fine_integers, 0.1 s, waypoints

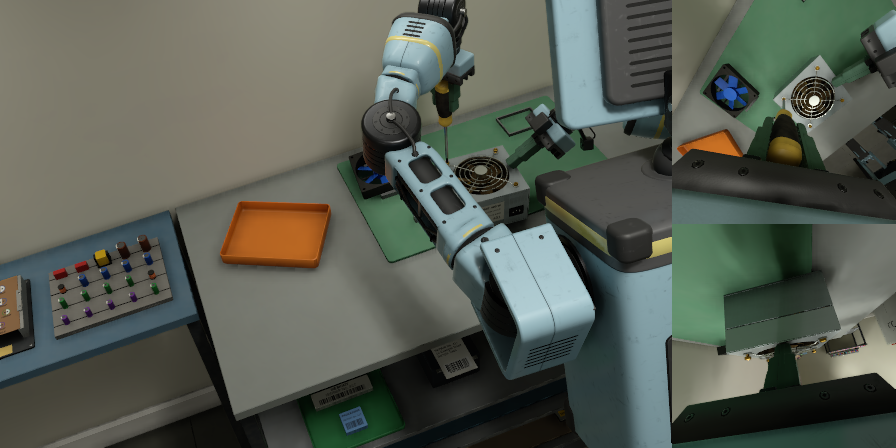R 552 21 113, 3 80 -60, -100 3 0, 0. L 614 145 268, 0 -1 -100, -85 -52 1, 31. Base. Camera -571 575 1235, 69 -10 -71, -26 -96 -13
55219,2107,11270,-16324,16821,8197,0,61387,14529,26799,27367,-15279,38,3065,0,0,0

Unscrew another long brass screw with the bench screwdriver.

55241,2050,10532,-16422,16973,8154,32,61703,14830,26504,31284,-1951,70,0,22,-30,-4
